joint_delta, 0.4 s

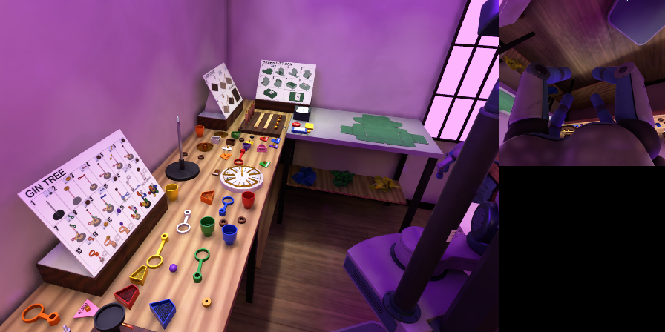R joints 114 -74 -9 119 -19 57 -98, 285 -310 236, 27 0 -96, 26 96 8, 57, tips 0 -38 158, 38 0 158, 0 38 158, -38 0 158. Torso joints 592. Base. Camera -390 695 802, 82 -26 -51, -28 -96 4

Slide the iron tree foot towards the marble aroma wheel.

R497500502499502500501501t500499500i500500500m500500500r500500500 B536500487
